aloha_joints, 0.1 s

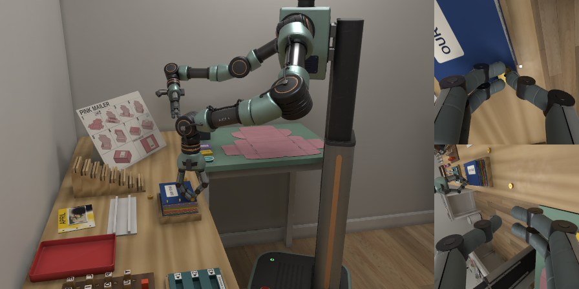R joints 51 -8 39 45 -103 79, 577 14 215, -31 71 -63, 25 -58 -78, 10, tips 0 -14 146, 12 13 146, -12 13 146. L joints -21 63 100 60 -74 14, 347 502 88, 0 -1 -100, -100 -9 0, 0, tips 0 8 142, 12 -10 146, -12 -9 146. Torso joints 824. Base. Camera -32 1619 668, 24 -91 -33, -97 -25 -1
[-0.362, 1.096, 1.737, 1.053, -1.288, 0.246, 0.00, 0.000, 0.008, 0.142, 0.012, -0.010, 0.146, -0.012, -0.009, 0.146, 0.886, -0.144, 0.674, 0.778, -1.799, 1.376, 0.08, 0.000, -0.014, 0.146, 0.012, 0.013, 0.146, -0.012, 0.013, 0.146, 0.824, 0.000, 0.000, 0.000]

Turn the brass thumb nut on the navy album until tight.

[-0.360, 1.086, 1.734, 1.036, -1.293, 0.061, 0.00, 0.000, -0.005, 0.136, 0.012, 0.003, 0.140, -0.012, 0.004, 0.140, 0.887, -0.145, 0.673, 0.777, -1.798, 1.377, 0.08, 0.000, -0.014, 0.146, 0.012, 0.013, 0.146, -0.012, 0.013, 0.146, 0.824, 0.000, 0.000, 0.000]
